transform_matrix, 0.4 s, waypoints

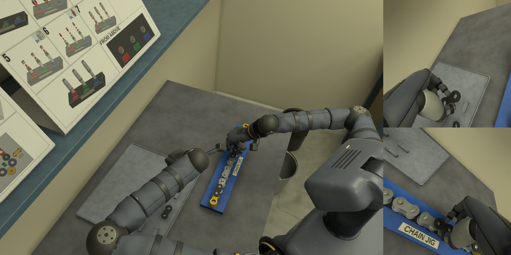R 537 -104 63, -1 -2 -100, 83 56 -2, 7, tips 15 32 124, 15 63 125, 7 45 63, -10 43 56, -22 41 51. L 496 159 163, 0 0 -100, -100 -3 0, 8, tips 15 -31 124, 15 -62 125, 7 -45 62, -10 -43 56, -22 -41 51. Base. Camera -44 450 1056, 58 -35 -74, -51 -86 1
right matrix: -0.562 0.827 -0.010 0.537 0.827 0.562 -0.018 -0.104 -0.010 -0.018 -1.000 0.063; gripper: 0.007; thumb: 0.015 0.032 0.124; index: 0.015 0.063 0.125; middle: 0.007 0.045 0.063; ring: -0.010 0.043 0.056; little: -0.022 0.041 0.051
left matrix: 0.028 -1.000 -0.001 0.496 -1.000 -0.028 0.002 0.159 -0.002 0.001 -1.000 0.163; gripper: 0.008; thumb: 0.015 -0.031 0.124; index: 0.015 -0.062 0.125; middle: 0.007 -0.045 0.062; ring: -0.010 -0.043 0.056; little: -0.022 -0.041 0.051
base: 0.000 0.000 0.000

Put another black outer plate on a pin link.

right matrix: -0.562 0.827 -0.010 0.537 0.827 0.562 -0.019 -0.104 -0.010 -0.019 -1.000 0.062; gripper: 0.000; thumb: 0.015 0.042 0.121; index: 0.017 0.053 0.122; ring: -0.010 0.043 0.055
left gripper: 0.000; thumb: 0.016 -0.041 0.122; index: 0.016 -0.053 0.123; middle: 0.007 -0.045 0.063; ring: -0.010 -0.043 0.055; little: -0.021 -0.041 0.051
